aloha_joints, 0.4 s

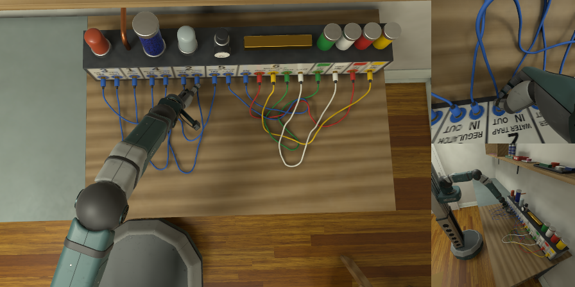R joints 21 70 72 1 -150, 728 -295 47, 72 -61 -34, -5 45 -89, 0, tips 17 37 124, 17 56 125, 6 44 70. Torso joints 784. Base. Camera 385 -341 1276, 13 -1 -99, -3 -100 1
[0.375, 1.230, 1.264, 0.024, -2.619, 0.00, 0.017, 0.037, 0.124, 0.017, 0.056, 0.125, 0.006, 0.044, 0.070, 0.784, 0.000, 0.000, 0.000]

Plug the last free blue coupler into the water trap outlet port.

[0.373, 1.186, 1.348, -0.021, -2.605, 0.16, 0.015, 0.026, 0.124, 0.015, 0.067, 0.125, 0.006, 0.044, 0.076, 0.784, 0.000, 0.000, 0.000]
